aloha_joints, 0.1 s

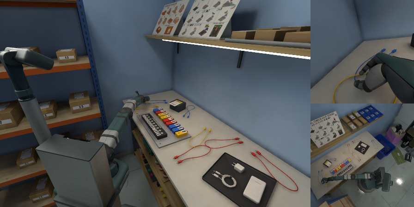R joints -3 74 29 17 68, 950 90 44, 54 59 -59, 71 -70 -4, 10, tips 15 28 124, 15 64 126, 6 44 74. Torso joints 513. Base. Camera -438 -438 742, 86 25 -45, 26 -96 -3
[-0.059, 1.294, 0.499, 0.302, 1.190, 0.11, 0.015, 0.028, 0.124, 0.015, 0.064, 0.126, 0.006, 0.044, 0.074, 0.513, 0.000, 0.000, 0.000]

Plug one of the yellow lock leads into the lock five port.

[-0.060, 1.291, 0.507, 0.295, 1.184, 0.11, 0.015, 0.028, 0.124, 0.016, 0.064, 0.126, 0.006, 0.044, 0.074, 0.513, 0.000, 0.000, 0.000]
